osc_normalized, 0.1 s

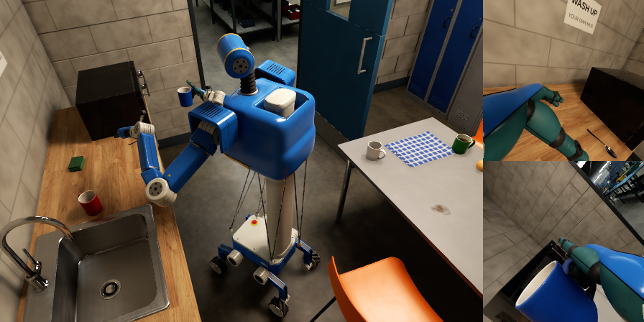R 656 -133 1101, 63 78 -1, 78 -63 -1, 0, tips 65 95 80, 23 46 56, 5 45 53. L 566 321 1134, 60 -54 -59, -67 -74 0, 96, tips 15 12 123, 21 -106 124, 4 -106 125. Base. Camera -722 973 2034, 50 -57 -65, -79 -61 -7

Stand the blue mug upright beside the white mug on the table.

[0.000, 0.001, -0.003, -0.003, -0.003, 0.002, 1.00, 0.000, 0.000, 0.000, 0.000, 0.000, 0.000, 0.000, 0.000, 0.000, 0.000, 0.000, 0.000, 0.000, 0.000, 0.000, -1.00, 0.000, 0.000, 0.000, 0.000, 0.000, 0.000, 0.000, 0.000, 0.000, -0.026, 0.046, -0.061]
